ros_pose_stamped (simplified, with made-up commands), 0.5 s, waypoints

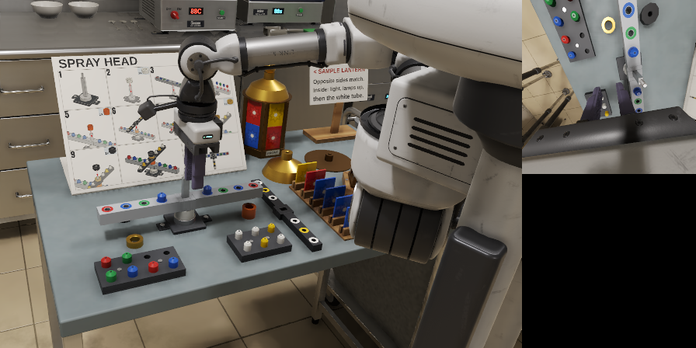R 659 -61 139, 0 1 -100, 93 -37 0, 26. Base. Camera 45 507 590, 56 -69 -46, -75 -66 9
pose: {position: {x: 0.6588, y: -0.0606, z: 0.1393}, orientation: {x: -0.829, y: -0.560, z: -0.002, w: 0.003}}
gripper: {position: 0.0265}
base: {forward: 0.0000, left: 0.0000, turn_left: 0.000}

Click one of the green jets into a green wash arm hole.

pose: {position: {x: 0.6573, y: 0.0519, z: 0.1074}, orientation: {x: -0.828, y: -0.560, z: 0.000, w: 0.003}}
base: {forward: -0.0006, left: 0.0000, turn_left: 0.000}
